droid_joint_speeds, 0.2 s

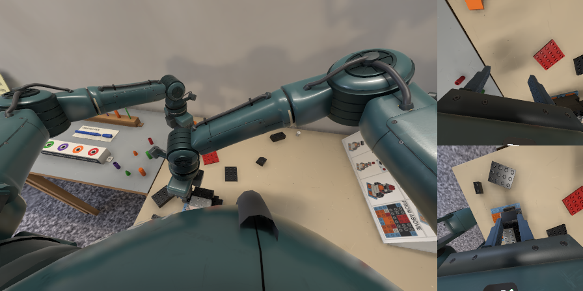R joints 95 -11 -113 96 90 -59 20, 297 145 105, 1 13 -99, 100 -5 0, 31. L joints 77 40 -90 82 81 -80 8, 522 228 89, -1 0 -100, -57 -82 1, 81. Torso joints 397. Base. Head 10 50. Camera 105 13 561, 63 11 -76, 17 -99 0

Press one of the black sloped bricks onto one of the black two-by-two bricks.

[-0.01, -0.01, 0.00, -0.01, 0.00, 0.00, 0.00, 1.00, 0.00, 0.00, 0.00, 0.00, 0.00, 0.00, 0.00, 0.26, 0.000, 0.000, 0.000, 0.00, 0.00, 0.00]
